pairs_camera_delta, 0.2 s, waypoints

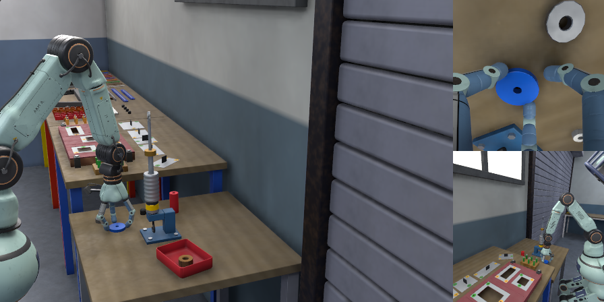R -376 245 1728, 0 96 29, 62 -23 75, 54, tips 0 -36 146, 25 15 145, -33 21 146. Base. Camera 753, 0 -96 -29

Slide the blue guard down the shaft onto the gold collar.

position x=+0 y=-3 z=-1 rotation rx=+0.0 ry=-0.1 rz=+0.2 grip=-15 thumb thumb_x=+0 thumb_y=+6 thumb_z=-1 index index_x=+0 index_y=+0 index_z=+0 middle middle_x=+7 middle_y=-6 middle_z=-2 | base forward=+0 left=+0 turn_left=+0.0
